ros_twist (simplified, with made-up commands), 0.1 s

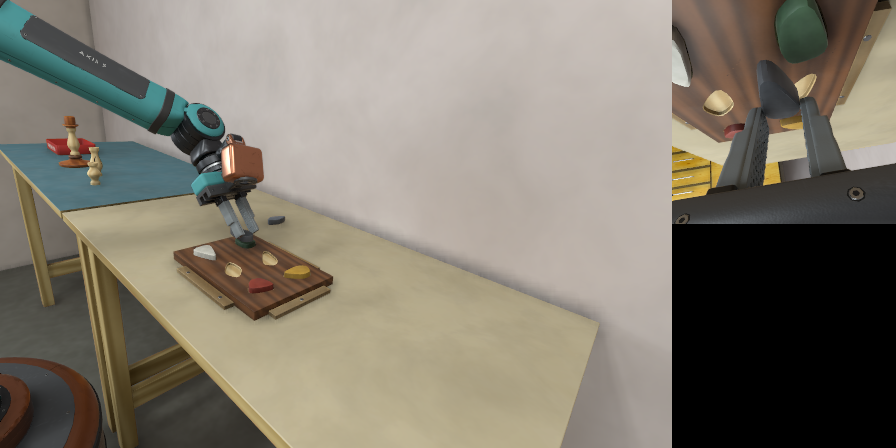R 517 -297 65, 3 -64 -76, 100 5 0, 25. Camera 105 -822 327, 76 56 -34, 62 -78 9

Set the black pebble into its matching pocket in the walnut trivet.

twist: {linear: {x: 0.010, y: -0.082, z: 0.000}, angular: {x: 0.01, y: -0.02, z: -0.73}}
gripper: {position: 0.023}
